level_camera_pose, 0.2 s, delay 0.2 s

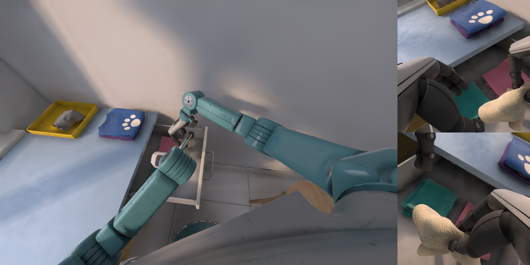R -75 568 337, 23 91 -34, -96 26 6, 6, tips 16 31 126, 22 51 126, 4 52 126. L -102 510 232, 24 91 33, 96 -18 -20, 55, tips 15 -12 124, 21 -82 125, 4 -82 126. Base. Head -20 54. Camera 1293, 0 81 58, 100 0 0
R481642334523591466404526506006t500500500i500500500m500500500 L475627308524591533596482480055t500500500i500500500m500500500 B500500500 E500500

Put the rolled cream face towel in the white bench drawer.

R481641335523591465404526505000t501517495i498489496m500495497 L477629308524591535597479489056
